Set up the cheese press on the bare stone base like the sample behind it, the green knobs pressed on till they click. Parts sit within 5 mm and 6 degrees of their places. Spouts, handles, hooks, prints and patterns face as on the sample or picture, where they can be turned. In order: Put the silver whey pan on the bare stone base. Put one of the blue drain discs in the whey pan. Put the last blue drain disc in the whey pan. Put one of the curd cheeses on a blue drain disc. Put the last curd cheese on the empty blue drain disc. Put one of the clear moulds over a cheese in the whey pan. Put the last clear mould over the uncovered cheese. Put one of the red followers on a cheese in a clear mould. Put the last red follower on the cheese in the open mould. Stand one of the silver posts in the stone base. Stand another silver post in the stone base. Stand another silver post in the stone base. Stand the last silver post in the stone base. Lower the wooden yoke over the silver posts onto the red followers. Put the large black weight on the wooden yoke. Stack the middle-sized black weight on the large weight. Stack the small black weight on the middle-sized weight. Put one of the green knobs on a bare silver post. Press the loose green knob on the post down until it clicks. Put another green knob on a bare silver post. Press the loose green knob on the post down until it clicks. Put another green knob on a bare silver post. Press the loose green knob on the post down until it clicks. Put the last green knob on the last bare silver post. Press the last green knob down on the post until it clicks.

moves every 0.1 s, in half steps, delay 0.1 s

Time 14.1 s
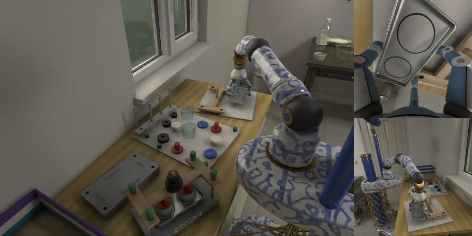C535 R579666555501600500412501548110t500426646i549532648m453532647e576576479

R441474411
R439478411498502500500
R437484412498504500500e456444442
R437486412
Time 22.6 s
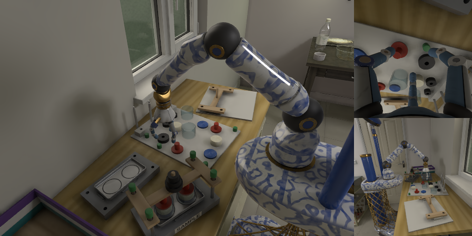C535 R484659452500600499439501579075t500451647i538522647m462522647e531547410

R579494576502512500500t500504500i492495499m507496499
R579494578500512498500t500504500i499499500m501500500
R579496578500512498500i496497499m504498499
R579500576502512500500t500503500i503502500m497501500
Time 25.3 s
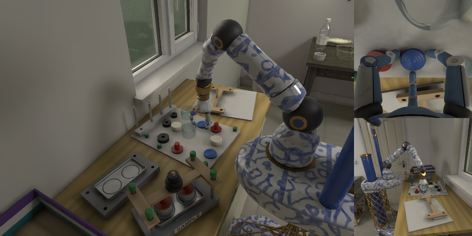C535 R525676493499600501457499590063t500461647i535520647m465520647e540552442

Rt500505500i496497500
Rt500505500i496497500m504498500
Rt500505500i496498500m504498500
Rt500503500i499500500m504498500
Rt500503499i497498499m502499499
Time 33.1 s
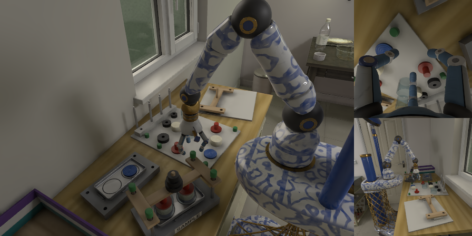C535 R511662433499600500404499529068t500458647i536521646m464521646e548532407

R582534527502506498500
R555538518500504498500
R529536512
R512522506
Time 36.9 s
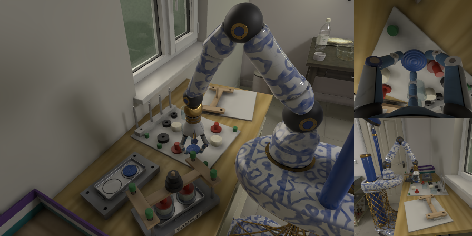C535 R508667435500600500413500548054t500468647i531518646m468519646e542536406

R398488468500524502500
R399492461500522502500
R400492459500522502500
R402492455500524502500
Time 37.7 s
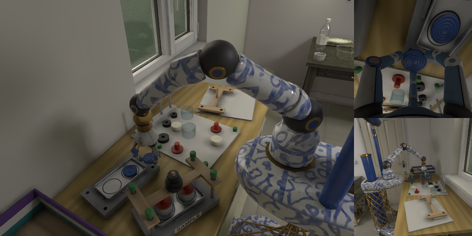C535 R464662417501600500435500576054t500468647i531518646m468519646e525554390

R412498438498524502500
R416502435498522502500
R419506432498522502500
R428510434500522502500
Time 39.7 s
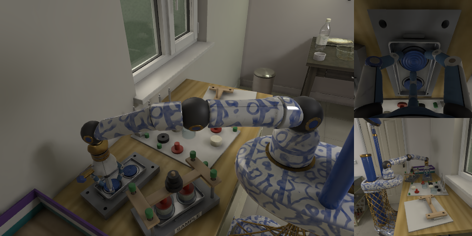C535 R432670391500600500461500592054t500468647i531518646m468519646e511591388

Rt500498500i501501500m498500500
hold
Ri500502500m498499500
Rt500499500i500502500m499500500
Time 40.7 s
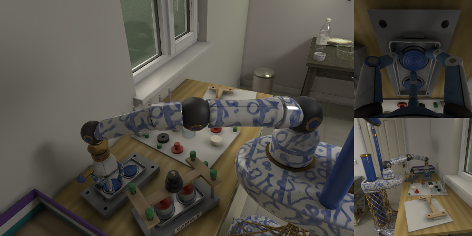C535 R432670391500600500461500592058t500466647i533519647m466520647e511591388

Rm499501500
Rm499501500
R500496500t500495500m501498500
R498482500t500490500i505503500m497501500
R500466500
R514462509
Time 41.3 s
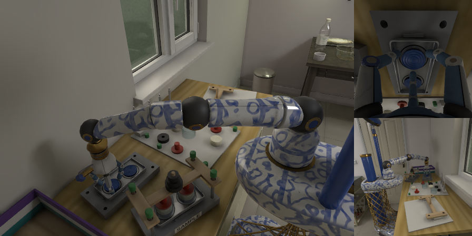C535 R431667391500600500461500592065t500460647i535520647m464521647e511590388

R534466521
R557474536e531410474
R577482548e540406477
R588486554500502500500
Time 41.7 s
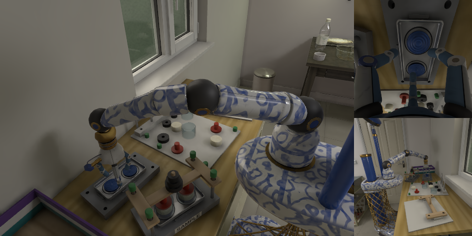C535 R441661397499600500461500592071t500457647i538522647m462522647e516575384

R591492555
R591496557
R591496557502502498500
R591498557
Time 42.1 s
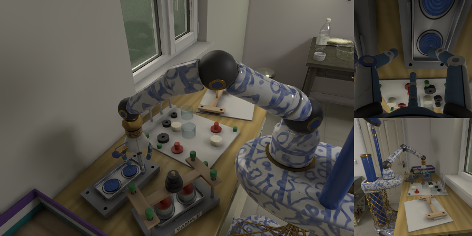C535 R461660409499600499462500593071t500457647i538522647m462522647e525557384

R589500558
R589502558
R589502558
R589502558500502498500e527470527
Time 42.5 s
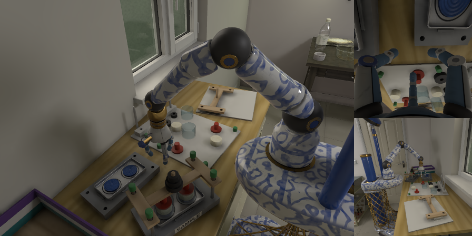C535 R481660422499600500463500593071t500457647i538522647m462522647e533545390

R589504558
R589504556
R589504556
R589506556502502498500
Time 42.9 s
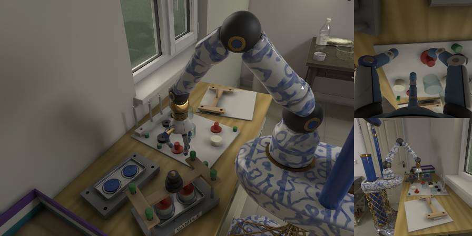C535 R501661434499600500464500593071t500457647i538522647m462522647e540538397

R587506556
R586506554
R588508554
R586512554
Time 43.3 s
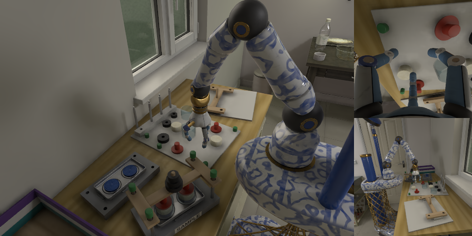C535 R520663447499600500464500593071t500457647i538522647m462522647e546534407

R579514550500502498500
R560516538
R540518524
R519512512
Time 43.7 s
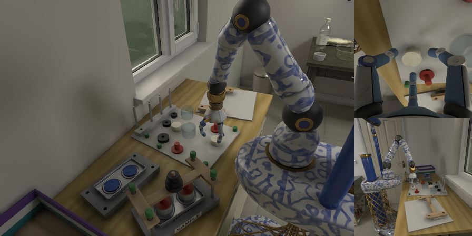C535 R536666456500600500465500594071t500457647i538522647m462522647e550533418

hold
hold
hold
hold
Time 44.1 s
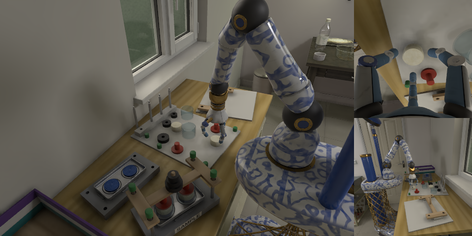C535 R537667457500600500465500594071t500457647i538522647m462522647e550533420

R500514500t500503500i497499500m503498500
R500528500t500506500i495498500m505497500
R500532500
R500528500t500506500i495497500m505497500
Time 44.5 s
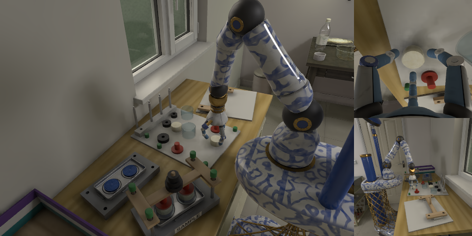C535 R537671457500600500465500594064t500460647i535521647m465520647e548535422

R500516500t500506500i495497500m505497500
Rt500506500i495497500m505497500
Rt500506500i495497500m505497500
Rt500501500i495497500m501500500
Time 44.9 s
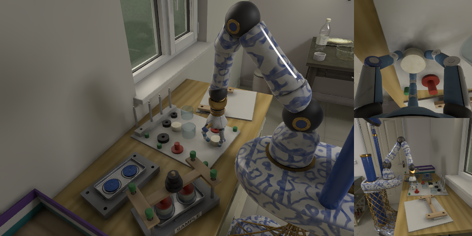C535 R537674457500600500465500594053t500467647i530518647m470517647e547537426

Rt500504499i496497499m504497499
Rt500506498i494496498m507496498
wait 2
R493484497
R483470489
R459466472
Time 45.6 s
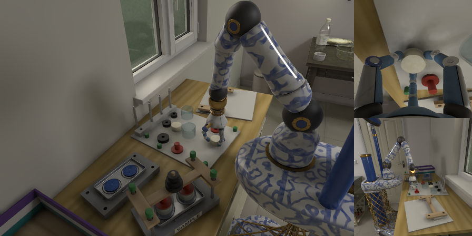C535 R537673457500600500465500594051t500468647i529517647m471517647e547537424

R435468459
R419474451e478502429
R412480446500498500500
R409484445
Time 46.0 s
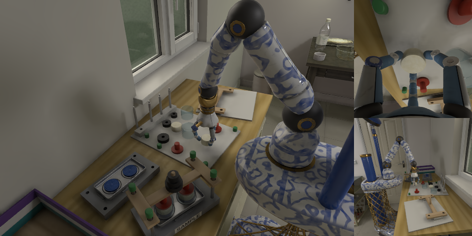C535 R524666449500600500465500594051t500468647i529517647m471517647e545535411

R409486445
R409488443
R407490443500498500500
R408492445
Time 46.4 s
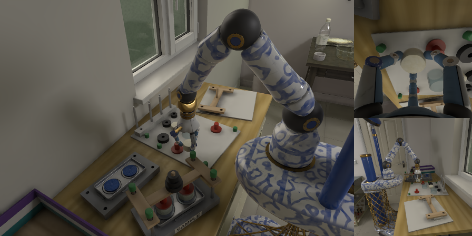C535 R503663436501600500464500593051t500468647i529517647m471517647e539538399

R409492445
R409492443
R407492443
R407494443500498502500
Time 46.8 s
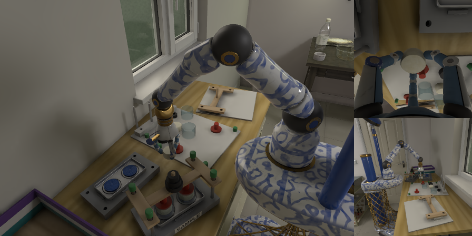C535 R483661424501600500464500593050t500468647i529517647m471517647e533545390

R409494443
R409494443e466552475
R408496445
R408498445500498500500
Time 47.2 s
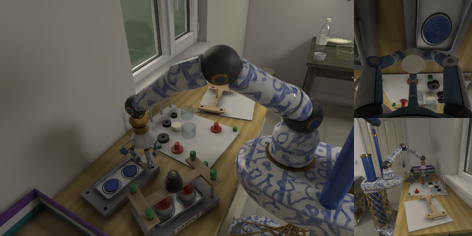C535 R462659411502600500463500593050t500468647i529517647m471517647e526555384

R408498445i494497498m506495498
R408500445
R415504450
R434510462498498502500
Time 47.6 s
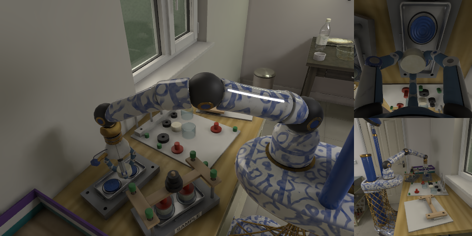C535 R442659398503600501462500593050t500468647i529517647m470517647e517573384

R455514475
R477510491
hold
hold
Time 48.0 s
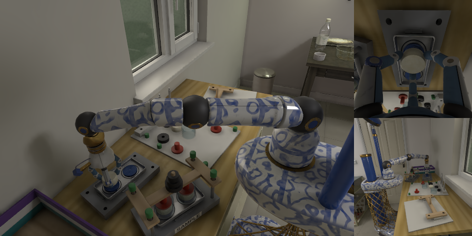C535 R432661392502600501461500592050t500468647i529517647m470517647e511590390

R500498500
R500500500
R502506500
R502514502
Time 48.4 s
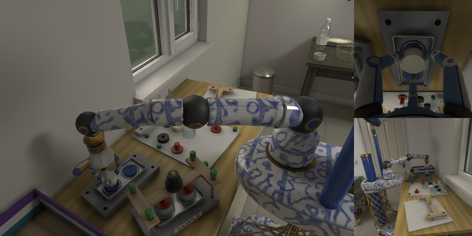C535 R431661392502600500461500592050t500468647i529517647m470517647e511590390

R500518500
R500516500
hold
hold
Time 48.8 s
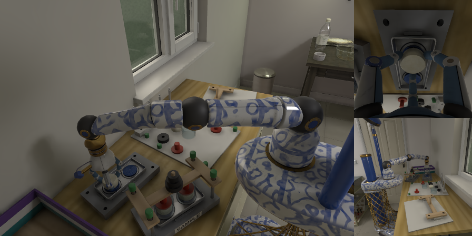C535 R431665392502600500461500592050t500468647i529517647m470517647e511591389

hold
R500500500t500502499i497498499m503498499
Rt500499500i499500500m501500500
R500500500500498500500i501501500m499500500
Rt500499500i502501500m499501500
Rt500498500i502501500m498501500
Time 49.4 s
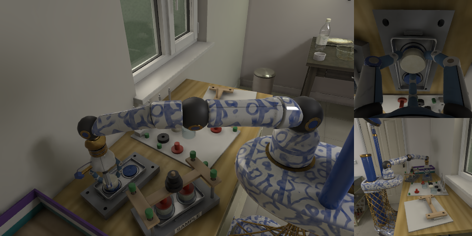C535 R431665392502600500461500592052t500466647i529518647m469517647e511591389

R500496502t500497500i503501500m498502500
R500478502t500493500i505503500m495503500
R500460502500502500500i504502500m497502500
R506458509500498500500t500496500
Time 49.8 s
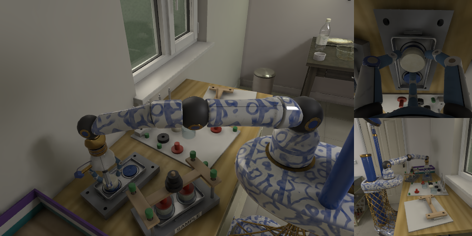C535 R431663392502600500460500592059t500463647i532519647m467519647e511590389

R516464523500492500500
R531472548498486500500
R545480570498478502500
R554488584500472502500e526424506
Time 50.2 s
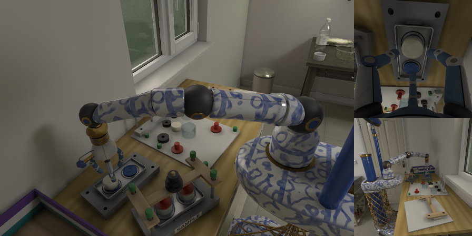C535 R435656398501600500455501589065t500459647i535521647m465520647e514579389

R557494590500470500500e524440517
R557498590500470500500
R557502590500470500500
R555504590500470500500
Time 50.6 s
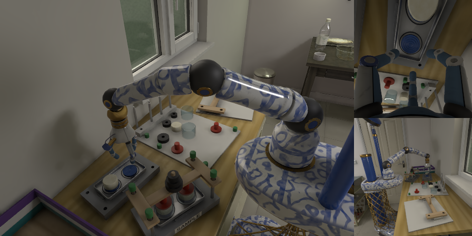C535 R447654417499600499437500577065t500459647i535521647m465520647e520563393

R555504590498470500500
R555504590498470500500
R555506590500470500500
R555508588500470500500
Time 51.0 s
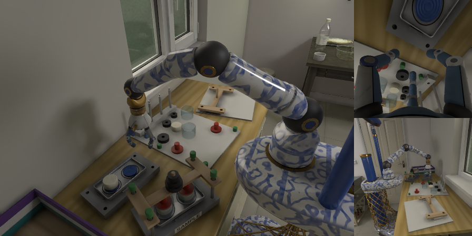C535 R460655437498600498420500561065t500459647i535521647m465520647e524556404

R555508588498470500500e514488552
R555508590498472500500e514494552
R555510590498472500500e515496558
R555510590498470500500e516500560
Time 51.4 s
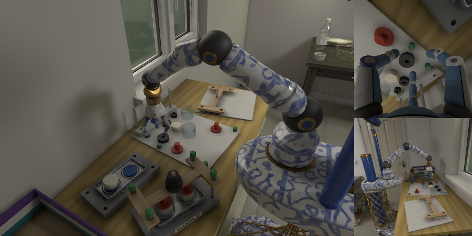C535 R472657457498600497409500541065t500459647i535521647m465520647e528553416

R555512588498470500500
R552516585498470500500
R549518579500472500500
R538520561500480500500
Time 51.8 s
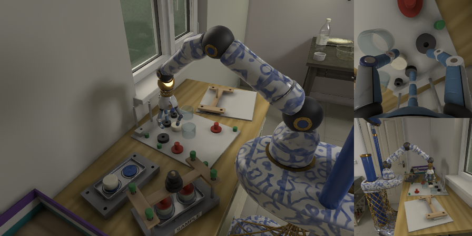C535 R484660476499600495402500519065t500459647i535521647m465520647e531554430

R525520539500488500500
R513512520500494500500
hold
hold
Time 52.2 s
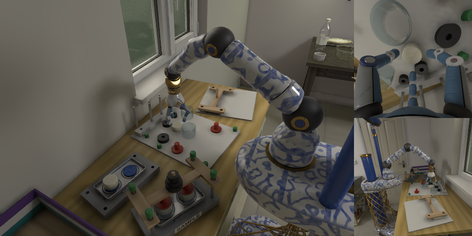C535 R491664486499600494400500508065t500459647i535521647m465520647e533557437

hold
hold
hold
R500518500
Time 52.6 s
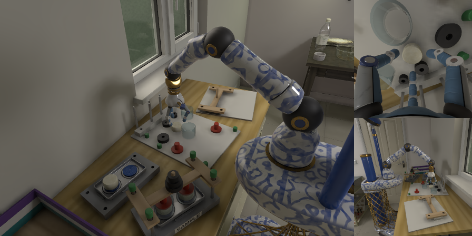C535 R491664486499600495400500508065t500459647i535521647m465520647e533556437

R500538500
R500544500
R500538500
R502522500
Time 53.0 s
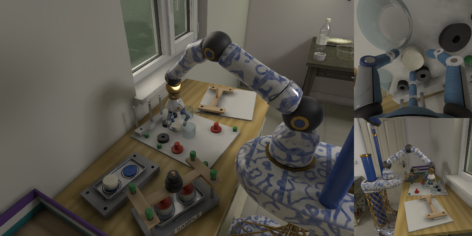C535 R490672486499600494400500508065t500459647i535521647m465520647e532560439

hold
hold
hold
Rt500506500i495497500m506497500
hold
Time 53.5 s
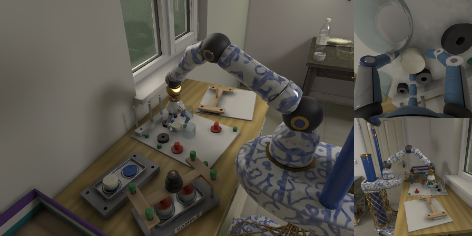C535 R491674486499600495400500508065t500459647i535521647m465520647e531562439

Rt500506500
Rt500506500i495497500m506497500
Rt500506500i495497500m506497500
Rt500502499i499499499m502499499
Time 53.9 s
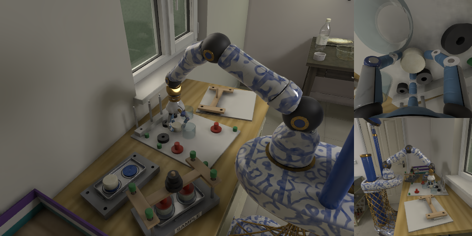C535 R491674486499600495400500508052t500466647i529518647m471517648e531562439

Rt500505498i495496498m506496497
Ri494496498m507495497
hold
Rm506496498
Ri494497498
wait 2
R500478498
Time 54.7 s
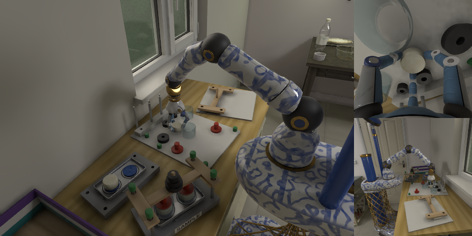C535 R491674486499600495400500508051t500467647i529517647m472516647e531562439

R497458495
R492446483
R483444471500502500500
R470456451500504500500
